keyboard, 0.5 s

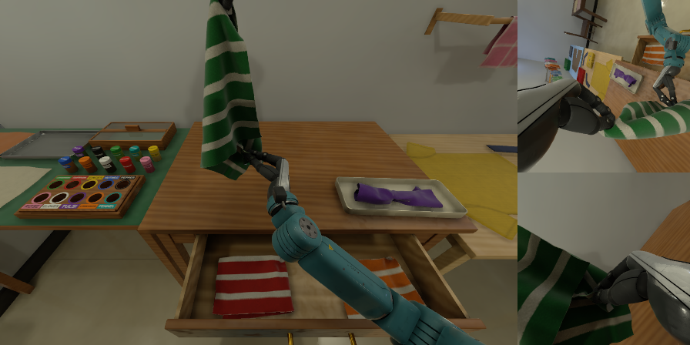R -21 287 378, -79 -9 61, 61 0 79, 0, tips 15 42 126, 21 52 126, 6 49 127. L -50 -7 387, -1 88 48, -98 -11 19, 0, tips 15 -47 124, 23 -52 126, 3 -44 124. Base. Head 0 42. Camera 1307, 0 67 74, 100 0 0

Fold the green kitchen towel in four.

R> d2 f8 s5 k2 q5 l3 L> a12 f11 s10 i1 e12 j10
